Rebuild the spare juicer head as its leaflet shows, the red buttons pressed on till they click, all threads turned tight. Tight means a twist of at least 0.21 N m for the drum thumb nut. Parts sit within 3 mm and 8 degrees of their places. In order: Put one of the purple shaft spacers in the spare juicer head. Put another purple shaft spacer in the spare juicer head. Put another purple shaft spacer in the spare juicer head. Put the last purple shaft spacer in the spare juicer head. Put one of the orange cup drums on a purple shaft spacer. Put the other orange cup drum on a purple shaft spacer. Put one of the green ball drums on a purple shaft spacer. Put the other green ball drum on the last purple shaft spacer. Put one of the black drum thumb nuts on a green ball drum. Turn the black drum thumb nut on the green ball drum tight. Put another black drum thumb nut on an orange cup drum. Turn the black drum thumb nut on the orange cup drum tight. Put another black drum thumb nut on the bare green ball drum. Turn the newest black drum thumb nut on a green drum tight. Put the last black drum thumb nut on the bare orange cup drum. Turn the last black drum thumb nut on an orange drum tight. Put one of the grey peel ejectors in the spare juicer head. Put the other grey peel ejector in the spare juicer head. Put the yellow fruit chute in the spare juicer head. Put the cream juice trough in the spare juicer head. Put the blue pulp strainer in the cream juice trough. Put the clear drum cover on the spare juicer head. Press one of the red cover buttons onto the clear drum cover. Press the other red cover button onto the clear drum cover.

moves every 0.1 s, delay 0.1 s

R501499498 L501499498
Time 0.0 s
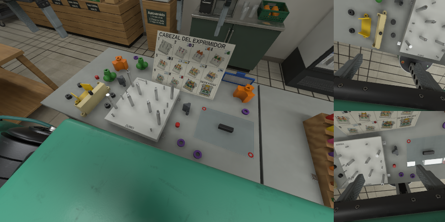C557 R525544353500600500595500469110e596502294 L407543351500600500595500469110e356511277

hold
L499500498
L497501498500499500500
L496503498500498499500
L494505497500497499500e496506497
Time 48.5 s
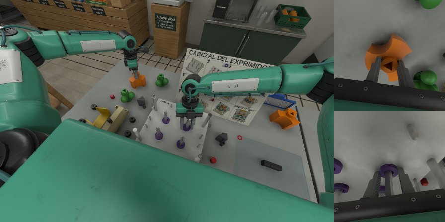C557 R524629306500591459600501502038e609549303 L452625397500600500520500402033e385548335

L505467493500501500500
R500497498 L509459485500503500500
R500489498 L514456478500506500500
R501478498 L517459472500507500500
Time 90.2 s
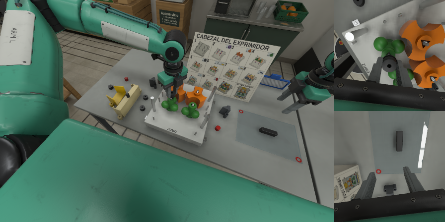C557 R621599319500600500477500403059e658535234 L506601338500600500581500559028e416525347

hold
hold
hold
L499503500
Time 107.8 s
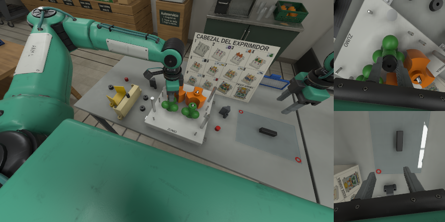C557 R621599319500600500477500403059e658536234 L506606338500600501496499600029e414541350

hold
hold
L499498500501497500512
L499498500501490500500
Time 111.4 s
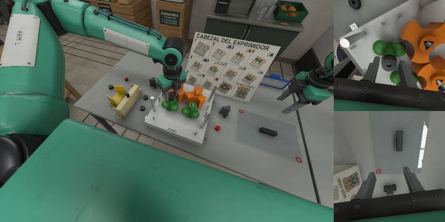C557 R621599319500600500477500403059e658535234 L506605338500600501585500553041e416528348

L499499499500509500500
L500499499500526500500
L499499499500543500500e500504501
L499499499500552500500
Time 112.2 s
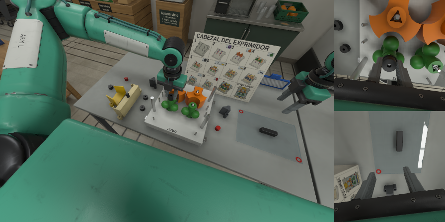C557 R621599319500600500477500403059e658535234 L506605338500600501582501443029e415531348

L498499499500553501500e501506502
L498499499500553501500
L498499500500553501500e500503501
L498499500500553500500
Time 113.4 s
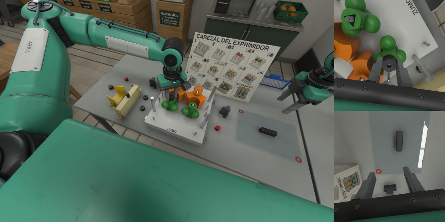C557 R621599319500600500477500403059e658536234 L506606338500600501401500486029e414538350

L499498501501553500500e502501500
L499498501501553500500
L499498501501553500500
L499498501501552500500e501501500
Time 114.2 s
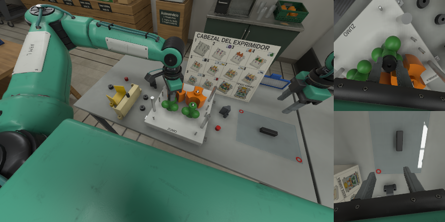C557 R621598319500600500477500403059e658535234 L506605338500600501487499599028e414541350

hold
hold
L500498500500500500500
hold
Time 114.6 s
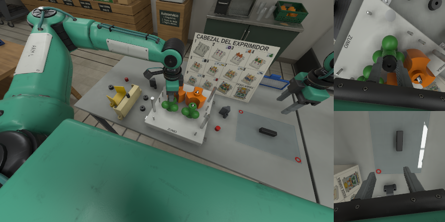C557 R621599319500600500477500403059e658536234 L506606338499600501497499600028e414541350

hold
L500498500501496500513
L500498500501490500500
L500498500500474499500
L499499499500457499500e500497499
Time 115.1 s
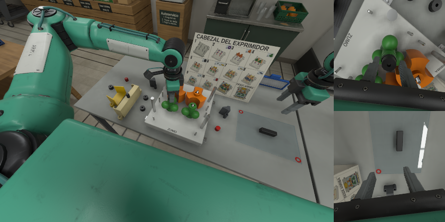C557 R621599319500600500477500403059e658536234 L506606338499600501486499599041e414541350

L498500499500448500500
L499499499500447500500e501497500
L500499500500447499500
L499499499500447500500e502496500
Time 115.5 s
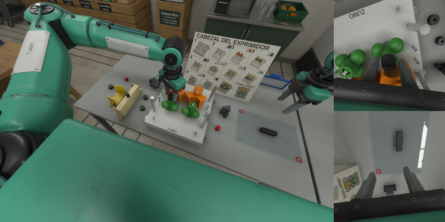C557 R621599319500600500477500403059e658535234 L506605338500600501421499562041e414539350

L499500499500447500500
L499499499501447500500e501496500
L499500499500447500500
L499499499500448500500e500496500
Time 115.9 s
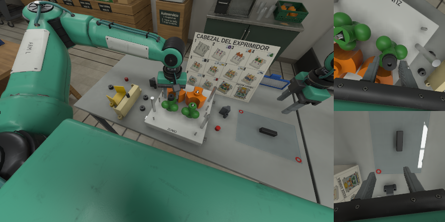C557 R621599319500600500477500403059e658536234 L506605338500600501401500486041e415537349

L499499499500447500500
L499499499500447500500e501496500
L499499499500447499500
L499499500501447499500e501495499
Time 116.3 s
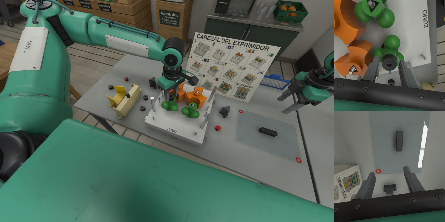C557 R621599319500600500477500403059e658536234 L506606338500600501441500419041e415536349

L499500500500447500500
L499499499500447500500
L499499499500448500500e503494499
L499499499500448500500
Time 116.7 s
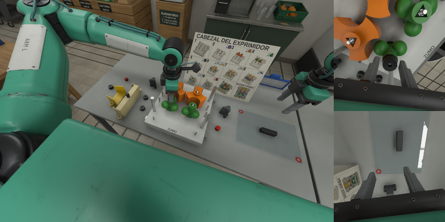C557 R621599319500600500477500403059e658536234 L506605338500600501516501401041e415533349

L499499499500447499500
L499499499500447499500e501495499
L499499500500447500500
L499499499500447500500
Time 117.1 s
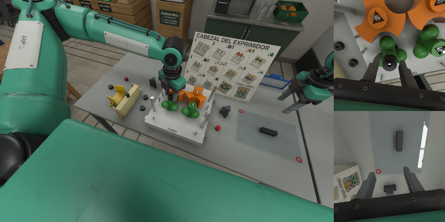C557 R621598319500600500477500403059e658535234 L506605338500600501582501443041e416530348

L499500499500448500500e502496500
L499500499500448499500
L499499499500447499500
L499499499500451500500e502494499
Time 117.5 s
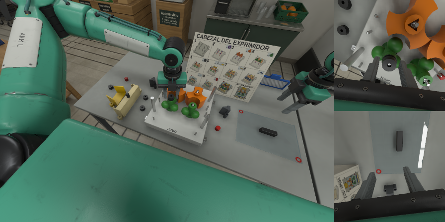C557 R621599319500600500477500403059e658536234 L506605338500600501598500519041e416529348

L499499500500470500500
L499499499501489500500
L499499499
hold
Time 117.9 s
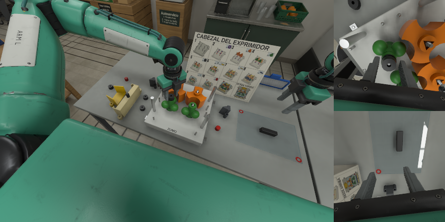C557 R621599319500600500477500403059e658535234 L506605338500600501584500554041e417527348

L499499500500501500460
L499500500500504500500
L499500499500509500500
L499500499500525499500
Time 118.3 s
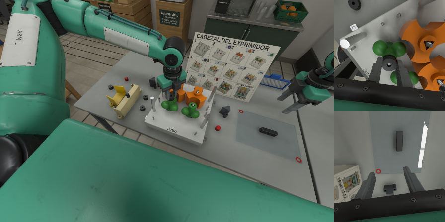C557 R621599319500600500477500403059e658535234 L506605338499600501587500550028e417527348

L499500499500541500500
L499500499500549500500e500505501
L499500499500551500500
L499499499500551500500
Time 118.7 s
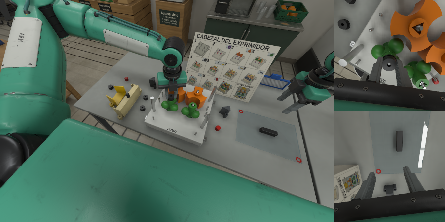C557 R621598319500600500477500403059e658535234 L506605338500600502600500491027e416530348

L499499499500550501500e501505502
L499499499500550501500
L499499500500551501500
L499499500500551501500e502503501
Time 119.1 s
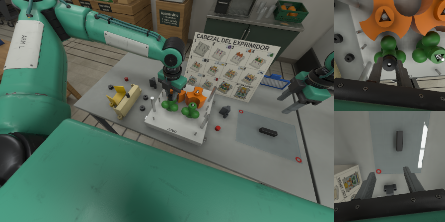C557 R621599319500600500477500403059e658536234 L506605338500600501566501425027e415533349

L498499500500550501500
L498499500500550500500
L498499500500550500500e499506501
L498499500500551500500
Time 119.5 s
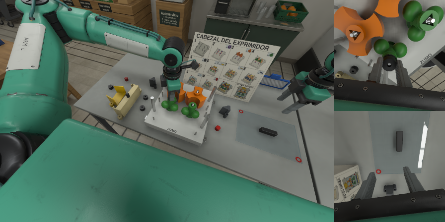C557 R621599319500600500477500403059e658535234 L506605338500600501496501400027e415535349

L498499500500551501500e501503501
L498499500500550501500
L498499500500547501500
L498499501500529500500e501500500
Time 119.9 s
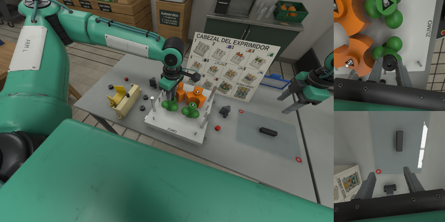C557 R621599319500600500477500403059e658535234 L506605338500600501429501430027e415537349

L499499501500510500500
hold
L499499501501500501500
hold
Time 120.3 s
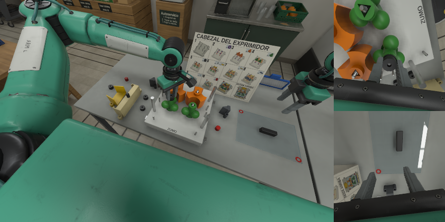C557 R621599319500600500477500403059e658536234 L506605338500600501418501443027e415536349

hold
L499499501500514500500
L499499501500529500500
L499499501501535500500
L499499501501536500500
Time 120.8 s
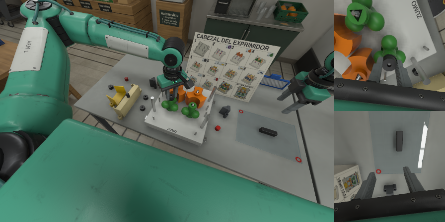C557 R621599319500600500477500403059e658536234 L506605338500600501405500468027e415537350

L499499501501536500500e501500500
L499499501501537500500
L499499500501538500500
L499499499500538500500
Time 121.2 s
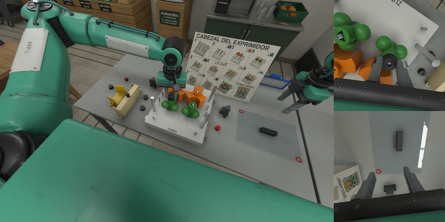C557 R621599319500600500477500403059e658535234 L506605338500600501402500520030e414538349

L499499499500537500500e500502501
L499499499500534500500
L498499499500521500500
hold
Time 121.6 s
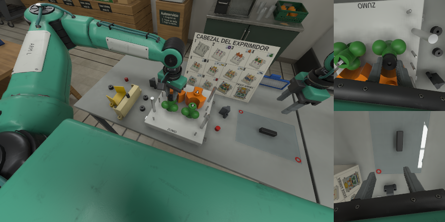C557 R621599319500600500477500403059e658536234 L506606338500600501424499565028e414540350

hold
hold
L499499500501501500514
hold
hold
